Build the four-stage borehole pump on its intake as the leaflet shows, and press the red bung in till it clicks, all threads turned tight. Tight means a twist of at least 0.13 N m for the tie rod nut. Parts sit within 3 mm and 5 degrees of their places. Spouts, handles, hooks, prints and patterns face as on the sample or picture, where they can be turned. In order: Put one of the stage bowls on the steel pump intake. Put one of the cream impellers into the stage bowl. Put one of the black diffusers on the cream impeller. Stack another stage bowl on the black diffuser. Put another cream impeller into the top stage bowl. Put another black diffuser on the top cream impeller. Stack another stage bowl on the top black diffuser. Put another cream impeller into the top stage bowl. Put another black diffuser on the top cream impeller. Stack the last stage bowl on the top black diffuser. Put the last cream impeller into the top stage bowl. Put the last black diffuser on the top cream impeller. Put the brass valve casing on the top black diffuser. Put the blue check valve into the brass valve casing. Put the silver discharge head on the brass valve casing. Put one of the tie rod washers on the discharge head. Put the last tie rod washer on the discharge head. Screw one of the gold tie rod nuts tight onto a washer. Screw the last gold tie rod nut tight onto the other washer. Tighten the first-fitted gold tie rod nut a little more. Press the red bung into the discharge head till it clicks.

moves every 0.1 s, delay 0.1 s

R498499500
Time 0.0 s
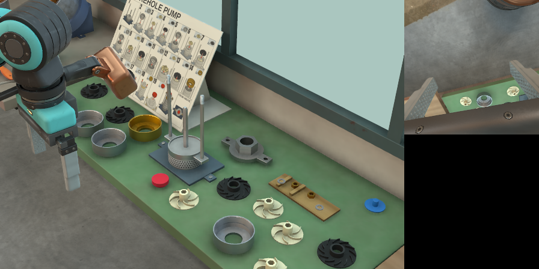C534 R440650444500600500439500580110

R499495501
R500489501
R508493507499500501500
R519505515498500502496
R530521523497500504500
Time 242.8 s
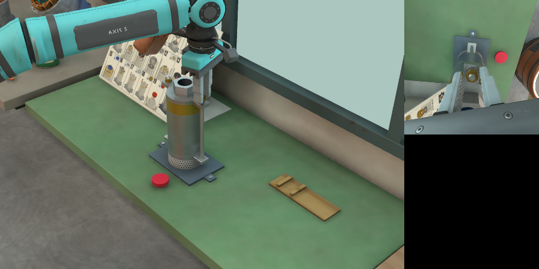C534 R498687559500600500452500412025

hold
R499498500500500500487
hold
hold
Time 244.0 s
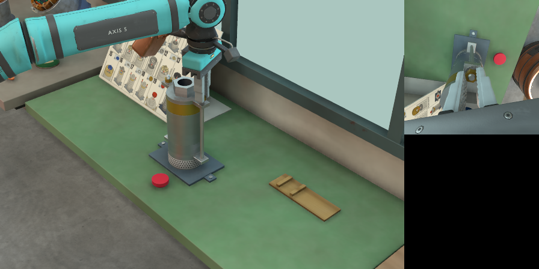C534 R498687559500600500452500412016

R499498500500569500500
R499498500500571500500
R499498500499571499500
R499498501499571499500
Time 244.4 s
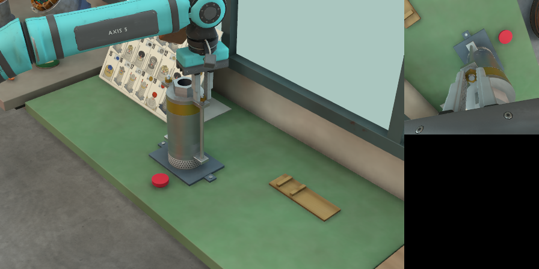C534 R498687559499600500405499469016

R499498501499571499500
R499499501500571499500
R499499500500571499500
R499499500500572499500
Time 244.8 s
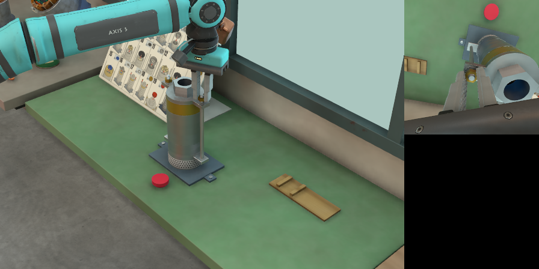C534 R498687559499600500412499548016

R500499500500572499500
R500499500499571499500
R500499500499571499500
R500499500499571499500
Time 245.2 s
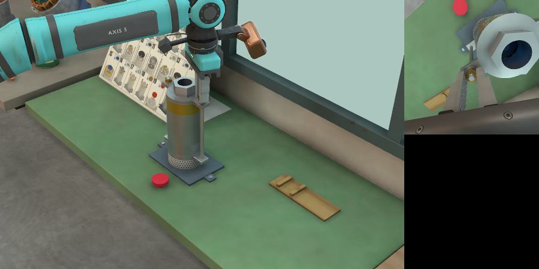C534 R498687559499600501476499597016

R499499500499571499500
R499499500499571500500
R499499500499571500500
R499499500499571500500
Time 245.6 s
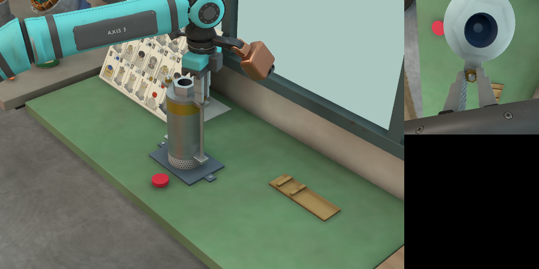C534 R498687559500600501555500584016

R499499500499571500500
R499499500499570500500
R499499500499570500500
R499499500500571500500
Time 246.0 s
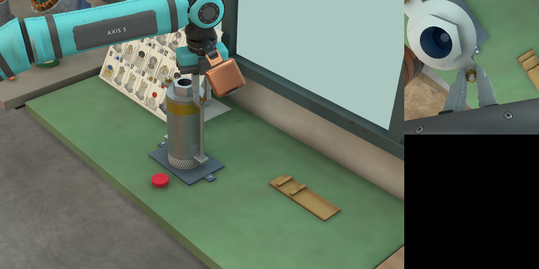C534 R498687559500600500599500517016

R499499500500570500500
R499499500500562500500
R499499500500551501500
R499498500500536500500
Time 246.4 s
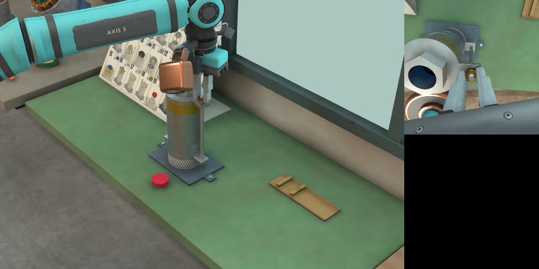C534 R498687559500600500581500442016

R499498500500523500510
R499498500500512500509
hold
R499499500500502500500
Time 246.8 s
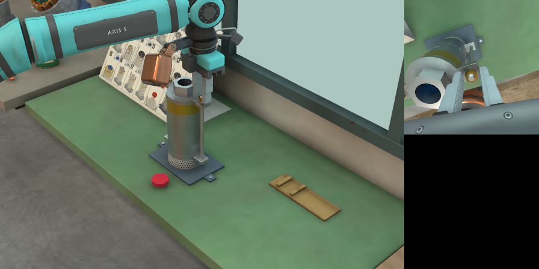C534 R498687559500600500557500418025

R498499500500497500500
R498499500500477500500
R498498500500455500500
R499498500500439500500
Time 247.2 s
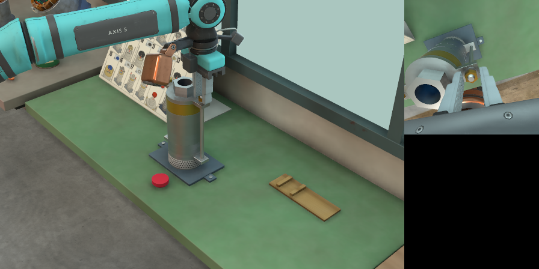C534 R498687559500600500558500418025

R499498500500432500500
R499499501500430500500
R498499501500429499500
R498499501500429499500
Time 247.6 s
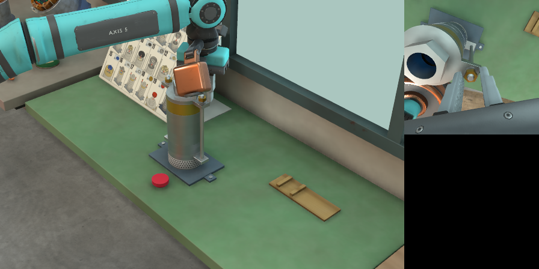C534 R498687559499600500598501482025

R498498500500429499500
R498498500500429500500
R499498500500429500500
R499498500500429500500
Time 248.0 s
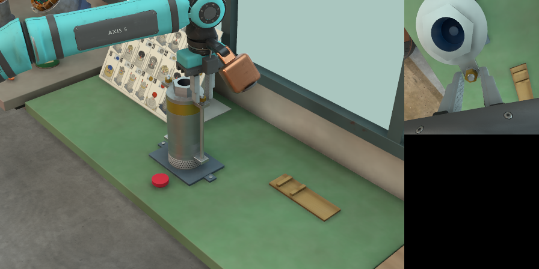C534 R498687559500600500580500560025

R499498500501429500500
R498499500501429500500
R498499500501429500500
R498499500501429499500
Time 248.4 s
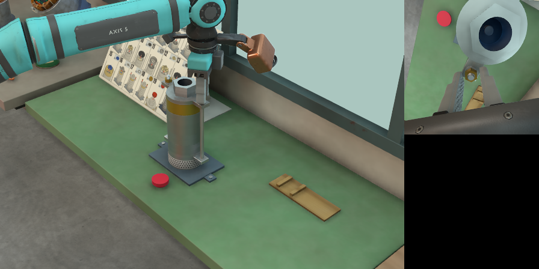C534 R498687559499600500510500599025

R499498500501430499500
R499498500500430500500
R499498500500429500500
R498499500500429500500
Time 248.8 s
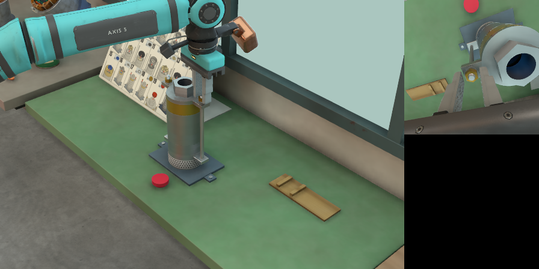C534 R498687559500600500435500576025

R498498500501429500500
R498498500500429500500
R499498500500429500500
R499499500500429500500
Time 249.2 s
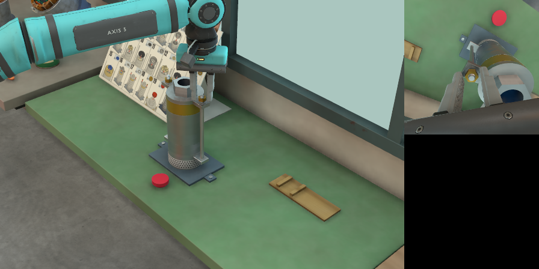C534 R498687559500600500401500514025

R499499500500431501500
R499498500500439501500
R499498500500449500500
R498498500500464500500
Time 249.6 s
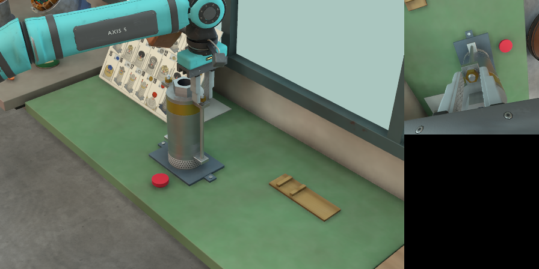C534 R498687559500600500427500431025

R498498500499477500500
R498499501499488500500
R499499501
hold
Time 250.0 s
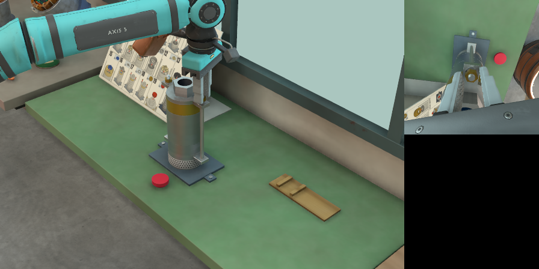C534 R498687559500600500455500411025

R499498500500500500487
hold
hold
hold
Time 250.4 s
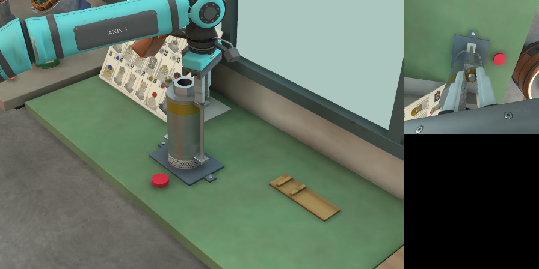C534 R498687559500600500456500410017

R499499500500500500494
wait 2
R499499500500523500500
R499499500500545500500
R499499501500563499500
R499499501500569499500
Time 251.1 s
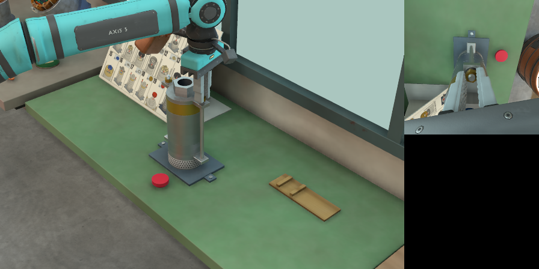C534 R498687559499600500439499421016

R499499501500571499500
R499499501500571499500
R499499501500571499500
R499499501500571499500
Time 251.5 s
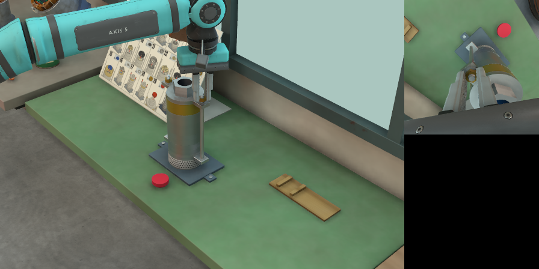C534 R498687559499600500401499489016

R499499501500572499500
R499499501500572499500
R500499501500572499500
R500499500500571499500
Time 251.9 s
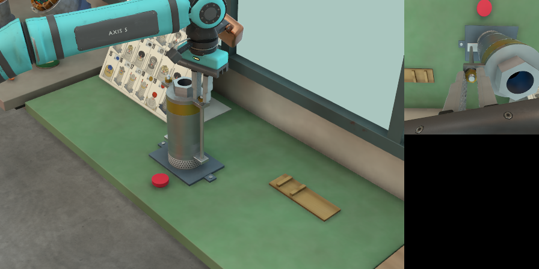C534 R498687559499600500424499565016

R500499500499571499500
R500499500499571499500
R500499500499571499500
R500499500499571499500
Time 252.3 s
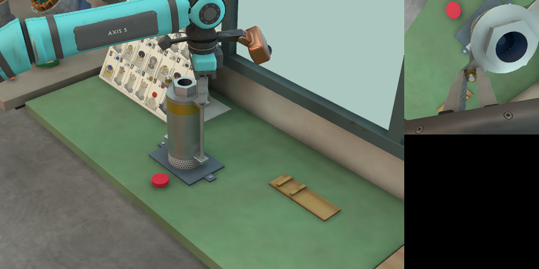C534 R498688559499600501496499600016

R500499500499572499500
R500499500499572500500
R500499500499572500500
R500499500499571500500
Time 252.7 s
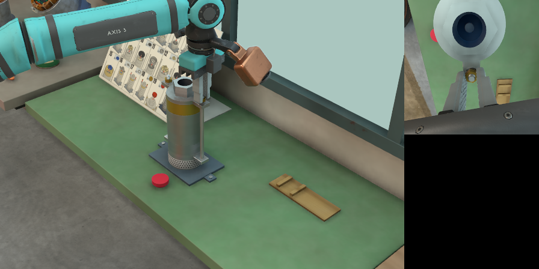C534 R498688559500600501570499571016

R499499500499571500500
R499499500499571500500
R499499500499572500500
R499499500500570500500
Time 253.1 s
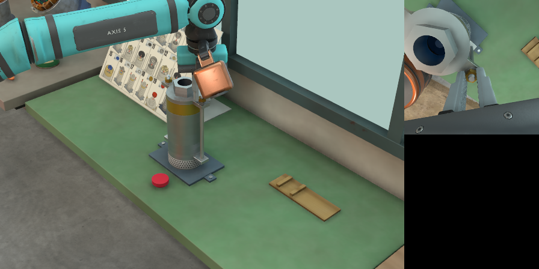C534 R498688559500600500600500498016

R499499500500562500500
R499499500500552500500
R499499500500537501500
R499499500500524500510
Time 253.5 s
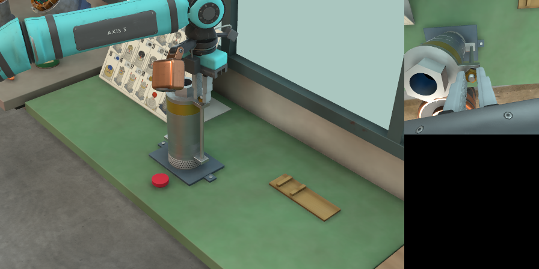C534 R498688559500600500573500431016

R499499500500513500509
hold
hold
R498498500500496500500
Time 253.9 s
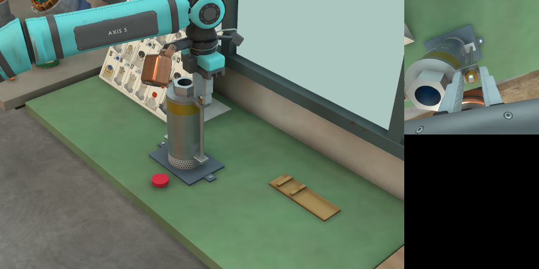C534 R498688559500600500557500418025

R498498500500477500500
R498498500500455500500
R499498500500439500500
R499498500500432500500
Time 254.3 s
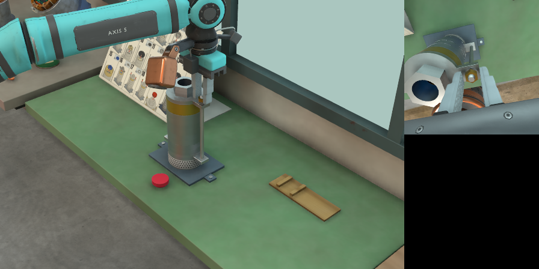C534 R498688559500600500572500431025

R499498500500430500500
R498499500500429500500
R498499500500429499500
R498499500500429499500
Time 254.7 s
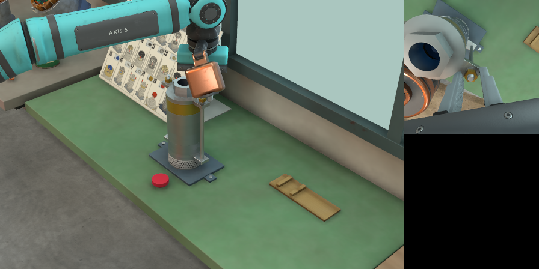C534 R498688559499600500600501503025

R498498500500429499500
R499498500500429500500
R499498500500429500500
R499498501501429500500
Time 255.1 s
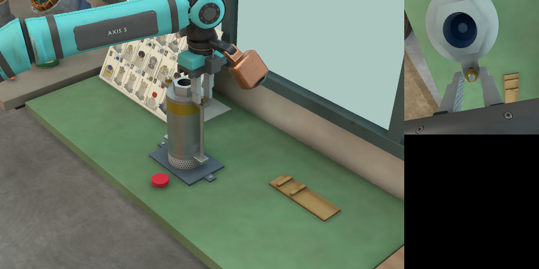C534 R498688559500600500566500575025

R498498500501429500500
R498498500501429500500
R498499500500430500500
R499499500501430500500
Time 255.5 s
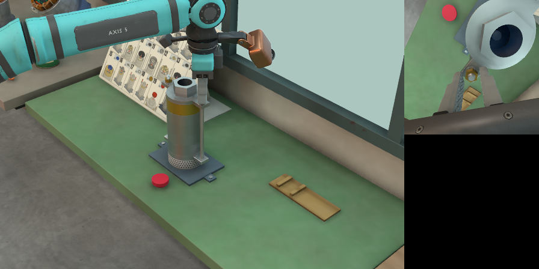C534 R498688559500600500489500599025

R499499500501429500500
R499498500501429500500
R498498500500429500500
R498498500500429500500
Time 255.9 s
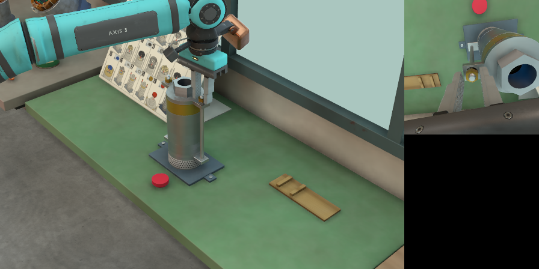C534 R498688559500600500420500560025

R499499500500429500500
R499499500501429500500
R499499500500430500500
R498498500500431500500
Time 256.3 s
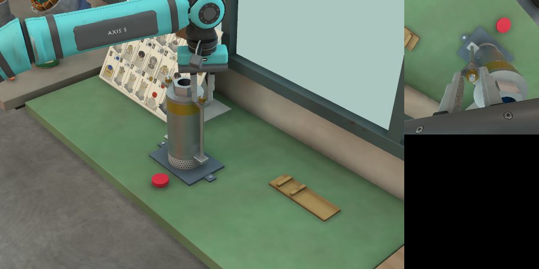C534 R498688559500600500402500482025

R498498501500439500500
R498498501500449501500
R499498500500464501500
R499499500499476500500
